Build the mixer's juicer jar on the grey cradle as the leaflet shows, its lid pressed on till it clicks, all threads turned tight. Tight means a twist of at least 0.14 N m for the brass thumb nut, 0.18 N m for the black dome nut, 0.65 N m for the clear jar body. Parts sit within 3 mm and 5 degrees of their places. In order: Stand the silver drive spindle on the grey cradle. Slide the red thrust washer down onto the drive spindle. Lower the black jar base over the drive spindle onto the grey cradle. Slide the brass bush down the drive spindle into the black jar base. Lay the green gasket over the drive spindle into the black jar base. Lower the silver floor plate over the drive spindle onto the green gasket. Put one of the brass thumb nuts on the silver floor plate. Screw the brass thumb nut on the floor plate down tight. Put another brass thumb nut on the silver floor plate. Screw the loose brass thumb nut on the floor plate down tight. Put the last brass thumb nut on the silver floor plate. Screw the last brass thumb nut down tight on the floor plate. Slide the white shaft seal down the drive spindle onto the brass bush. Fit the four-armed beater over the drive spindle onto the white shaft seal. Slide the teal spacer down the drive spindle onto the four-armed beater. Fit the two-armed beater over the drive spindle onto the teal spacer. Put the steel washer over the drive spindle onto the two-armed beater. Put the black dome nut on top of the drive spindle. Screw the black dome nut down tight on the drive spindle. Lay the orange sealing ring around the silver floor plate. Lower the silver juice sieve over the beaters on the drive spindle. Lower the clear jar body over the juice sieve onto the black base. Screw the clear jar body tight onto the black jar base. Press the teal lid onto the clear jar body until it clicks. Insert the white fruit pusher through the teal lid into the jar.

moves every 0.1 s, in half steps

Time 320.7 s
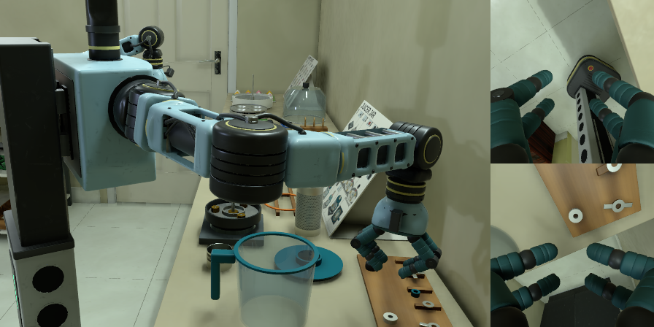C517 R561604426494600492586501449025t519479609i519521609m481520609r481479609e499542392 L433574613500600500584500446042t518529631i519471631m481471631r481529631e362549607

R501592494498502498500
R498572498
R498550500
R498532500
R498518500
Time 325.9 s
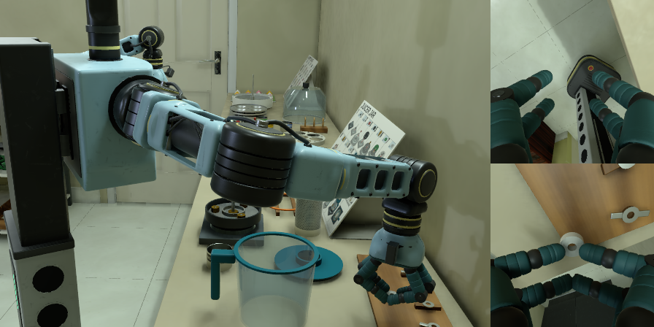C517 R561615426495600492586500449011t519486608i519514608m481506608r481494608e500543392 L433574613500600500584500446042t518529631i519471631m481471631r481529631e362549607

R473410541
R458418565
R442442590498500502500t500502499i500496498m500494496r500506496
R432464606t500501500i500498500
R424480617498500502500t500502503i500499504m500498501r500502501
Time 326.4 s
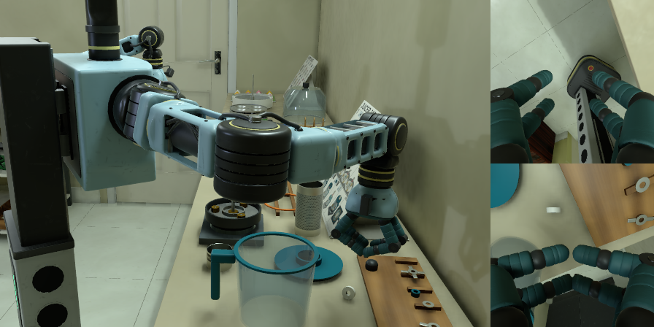C517 R552600442496599491586499449002t519490606i519508605m481506608r481494608e500541392 L433574613500600500584500446042t518529631i519471631m481471631r481529631e362549607

R421490622498500502500t500502503i500499504
R417494621t500503502i500498503
R415496621t500504500i500496501m500498499
R428496599500500500500t500501500i500499500m500497498r500503498
R452498561t500502499i500497498m500494496r500506496
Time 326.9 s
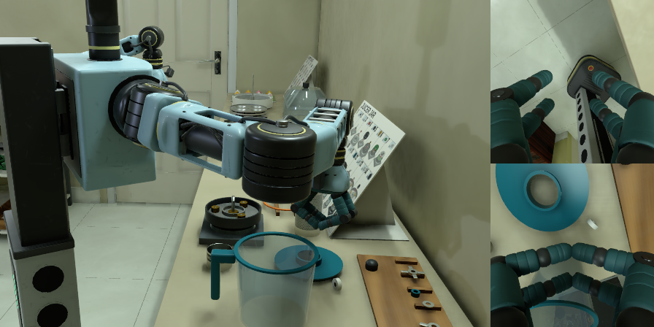C517 R536599465496599489586498449000t519493609i519507609m481506610r481494610e508544399 L433574613500600500584500446042t518529631i519471631m481471631r481529631e362549607

Rt500501499i500498498m500495497r500505497
R490500508
Rm500496497r500504497
Rm500497497
R498500500500500500500r500503497
hold
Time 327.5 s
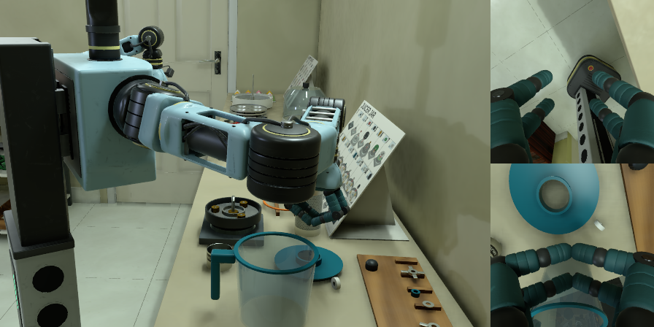C517 R535599467496599489586498449000t519493609i519506609m481506610r481494610e510545401 L432574613500600500584500446042t518529631i519471631m481471631r481529631e362549607

R504506493500490500500t500498500i500501500m500501499r500499499
R512516484500478500500t500490501i500510501m500511500r500489500
R524530472498458502500t500487501i500517502m500519501r500481501
R537542463498438502500t500485501i500518501m500519501r500481501
R542550456497426503500t500489500
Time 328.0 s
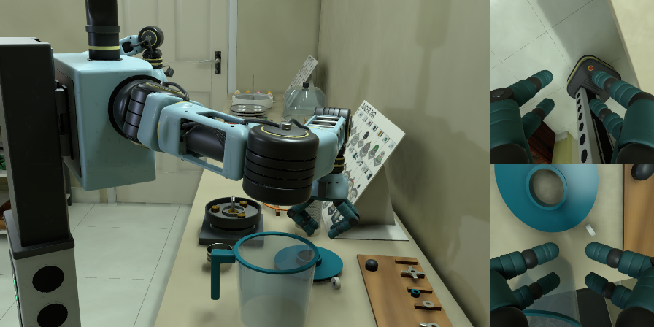C517 R539604463498599487596499471027t519478610i519522610m481523611r481477611e509545400 L432574613500600500584500446042t518529631i519471631m481471631r481529631e362549607

R545554452497422503500i500506500
R538548457498430502500m500502500r500498500
R532538464498442500500t500499500
R522528474498458500500
R514518483498472500500m500500499r500500499
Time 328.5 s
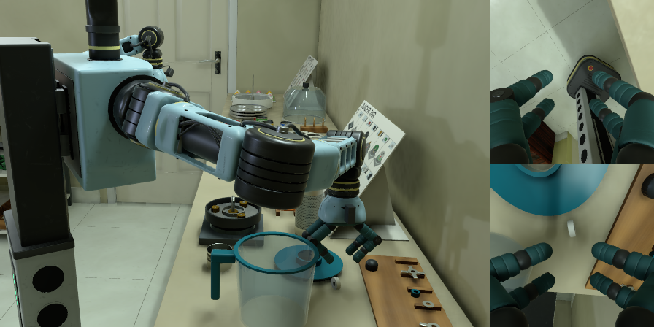C517 R546612455502599486599500514035t519474610i519525610m481526611r481474611e507546398 L432574613500600500584500446042t518529631i519471631m481471631r481529631e362549607

R506510491498484500500
R503504495
R500502498
hold
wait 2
R504514499500492498500
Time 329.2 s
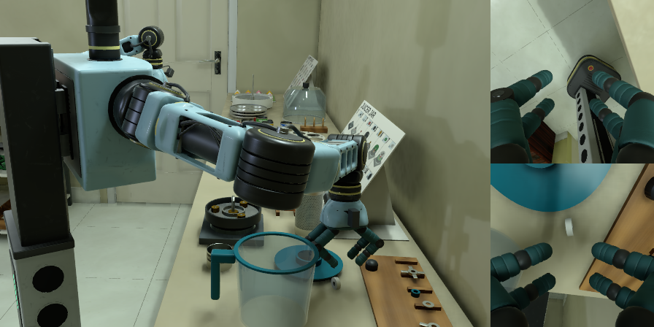C517 R547614455502599485598500518035t519474610i519525610m481526610r481475610e507546398 L433574613500600500584500446042t518529631i519471631m481471631r481529631e362549607

R509532498500484498500
R513546497500480500500
R513552497500480500500
R509548496500486500500
R505542497
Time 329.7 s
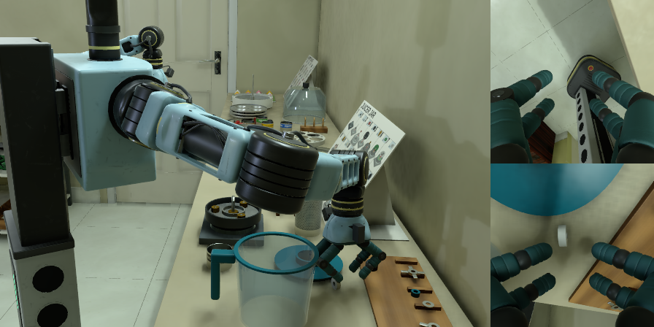C517 R549621454504599485596500528035t519474610i519525610m481526610r481475610e508548399 L433574613500600500584500446042t518529631i519471631m481471631r481529631e362549607

R500534498502496498500
R500526498
R502516500
R504506501
R508498502
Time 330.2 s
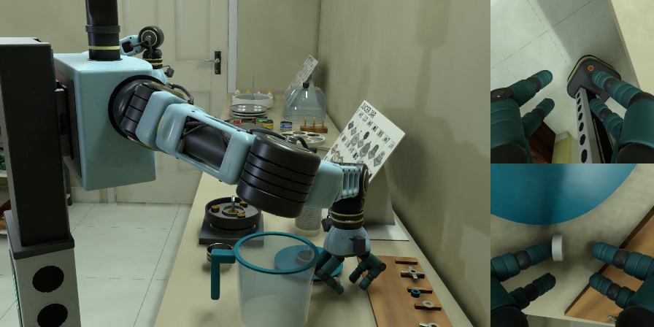C517 R550627454505599486595500531035t519474610i519525610m481526610r481475610e509549400 L432574613500600500584500446042t518529631i519471631m481471631r481529631e362549607

R508492502
R510488502
R509488504
R511490504
R513492505
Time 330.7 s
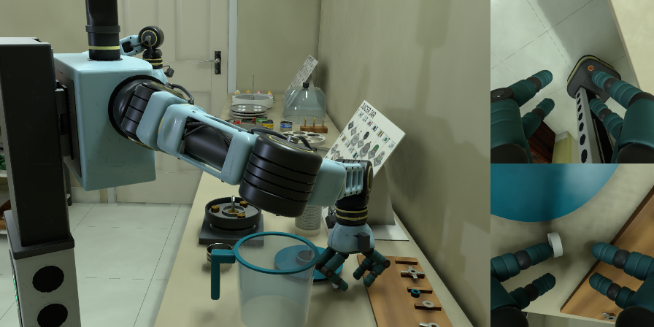C517 R552625455505599486595500531035t519474610i519525610m481526610r481475610e509550401 L432574613500600500584500446042t518529631i519471631m481471631r481529631e362549607

R514492503
R514492503t500504499i500497499m500496499r500504499
R506486501
R496478499502500500500t500504499i500497499m500496499r500504499
R486478497504500501500t500501500i500498499m500499500r500501500
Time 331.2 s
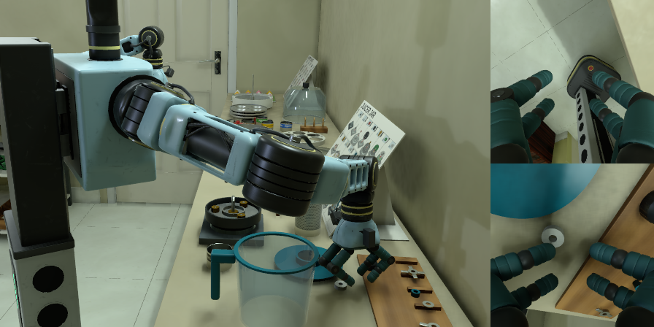C517 R554623456505599486595500531029t519478609i519523609m481522609r481478609e510549402 L433574613500600500584500446042t518529631i519471631m481471631r481529631e362549607

R479482493506500501500t500502499i500496498m500497499r500503499
R479490493508500502500t499500500i500499500m500499500r500501500
R483494494t500502499i500497499m500497499r500503499
R488496497503500503500t500500501i500500501m500500501r500500501
hold
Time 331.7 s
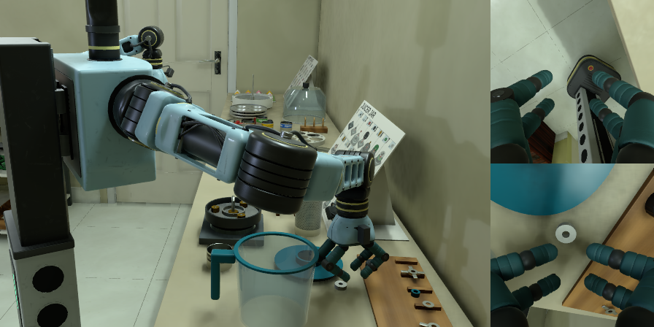C517 R551621455504599490595499531024t518480608i519520609m481520609r481480609e507548399 L432574613500600500584500446042t518529631i519471631m481471631r481529631e362549607

hold
hold
R495512497500498500500
R493524494
R491534494500496500500
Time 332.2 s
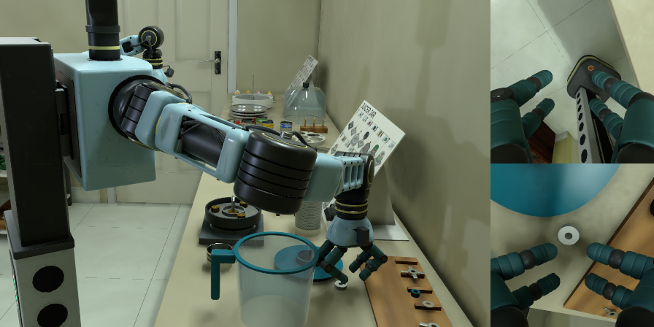C517 R550622455503599490595500532026t519479609i519521609m481521610r481479610e507548399 L432574613500600500584500446042t518529631i519471631m481471631r481529631e362549607

R495534497
R497530497
R498522498
R498514500
hold
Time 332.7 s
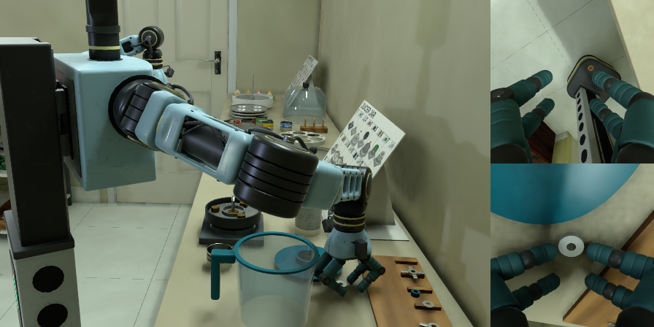C517 R550628454503599490594500533026t519479609i519521609m481521610r481479610e508549399 L433574613500600500584500446042t518529631i519471631m481471631r481529631e362549607

hold
hold
Rt500505500i500495500m500495500r500505500
hold
Rt500505500i500495500m500494500r500505500
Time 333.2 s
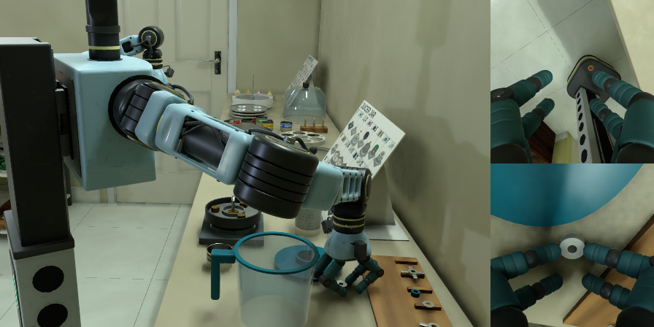C517 R550629454503599490594500533018t519483610i519517609m481517610r481483610e508549399 L432574613500600500584500446042t518529631i519471631m481471631r481529631e362549607

Rt500505500i500495500m500495500r500505500
Rt500500499i500500499m500495500r500505500
Rm500495499r500505499
Rm500495500r500505500
Rm500495500r500505500
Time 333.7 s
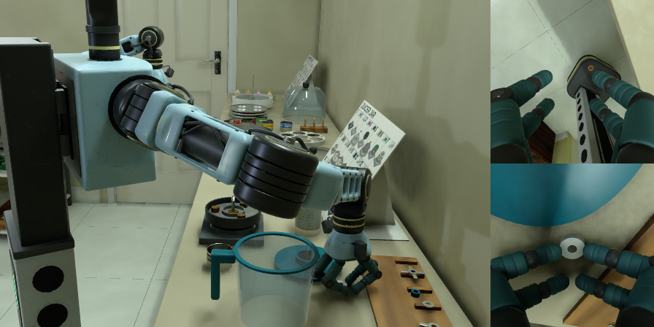C517 R550629454503599490594500533018t519483609i519517609m481510609r481490609e508549399 L433574613500600500584500446042t518529631i519471631m481471631r481529631e362549607

Rm500495500r500505500
Rm500495500r500505500
Rt500501499i500498499m500499498r500501498
Rt500503499i500496498m500498497r500502497
R498498500
R498492500i500496498m500497498r500503498
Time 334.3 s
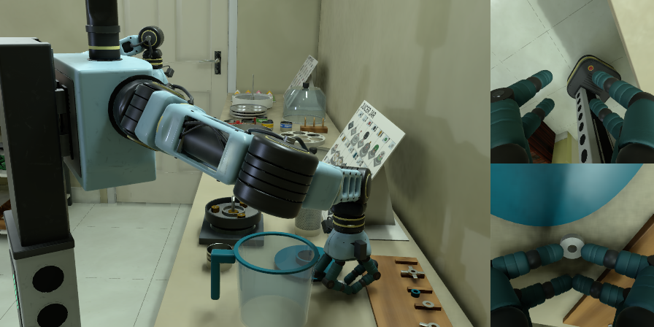C517 R550628454503599491594500533014t518485608i519515608m481506608r481493608e508549399 L432574613500600500584500446042t518529631i519471631m481471631r481529631e362549607

R498484498t500502499i500497499
R498476498i500497499
R498470498t500502499i500497499m500496498r500504498
R498470500
R500474500t500503499i500496498m500495497r500505497
